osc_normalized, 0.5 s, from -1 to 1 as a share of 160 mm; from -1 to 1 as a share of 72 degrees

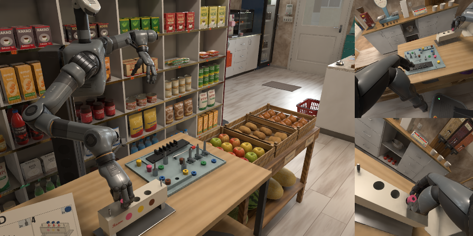R 212 -741 995, 3 -1 -100, 48 -88 2, 17, tips 16 30 123, 25 64 125, 6 63 124, -14 43 56. L 320 -35 1220, -37 -12 -92, -69 69 19, 96, tips 17 13 122, 29 -106 123, 6 -107 125, -18 -107 121. Base. Camera 259 -1512 1616, 16 90 -40, 99 -17 0

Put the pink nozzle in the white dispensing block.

[0.001, 0.001, -0.046, 0.000, 0.000, 0.000, 0.95, 0.000, 0.000, 0.000, 0.000, 0.000, 0.000, 0.000, 0.000, 0.000, 0.000, 0.000, 0.000, 0.000, 0.000, 0.000, 0.000, 0.000, 0.000, -1.00, 0.000, 0.000, 0.000, 0.000, 0.000, 0.000, 0.000, 0.000, 0.000, 0.000, 0.000, 0.000, 0.000, 0.000, 0.000]
